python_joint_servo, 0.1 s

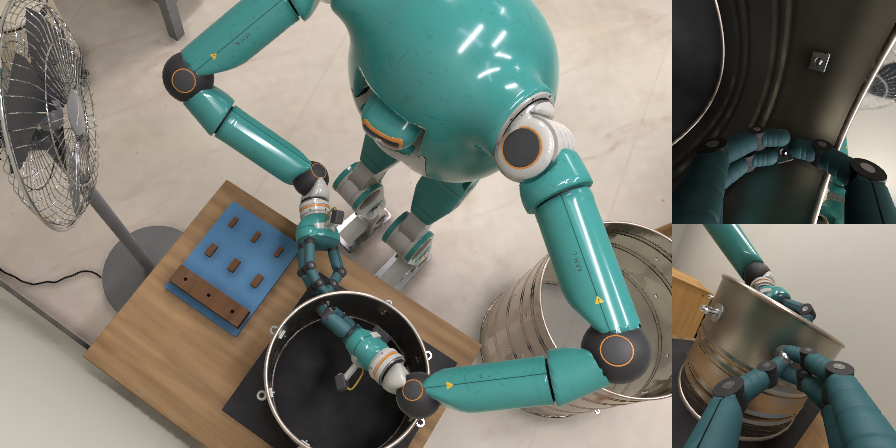R joints 84 34 -103 114 124 60 -5, 422 143 132, 58 81 8, 66 -52 54, 0, tips 0 -4 145, 12 8 148, -12 2 145. L joints 68 85 -69 104 -17 46 -89, 448 169 133, 1 -92 -40, 24 -38 89, 4, tips 0 13 130, 12 -3 129, -12 -13 131. Torso joints 421. Base. Camera 644 344 1253, -27 -24 -93, -74 68 4
right.servo_j([1.475, 0.587, -1.792, 1.994, 2.161, 1.055, -0.079])
right.gripper.move(0.000)
right.move_thumb(0.000, -0.004, 0.145)
right.move_index(0.012, 0.008, 0.148)
right.move_middle(-0.012, 0.002, 0.145)
left.servo_j([1.186, 1.476, -1.198, 1.818, -0.294, 0.811, -1.547])
left.gripper.move(0.004)
left.move_thumb(0.000, 0.013, 0.130)
left.move_index(0.012, -0.003, 0.129)
left.move_middle(-0.012, -0.013, 0.131)
torso.move(0.421)
base.move(0.000, 0.000, 0.000)

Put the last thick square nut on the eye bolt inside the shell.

right.servo_j([1.559, 0.579, -1.888, 1.961, 2.094, 1.095, -0.381])
right.move_thumb(0.000, 0.007, 0.140)
right.move_index(0.012, -0.007, 0.141)
right.move_middle(-0.012, -0.003, 0.142)
left.servo_j([1.185, 1.476, -1.198, 1.821, -0.295, 0.809, -1.546])
left.gripper.move(0.000)
left.move_thumb(0.000, 0.010, 0.128)
left.move_middle(-0.012, -0.004, 0.126)
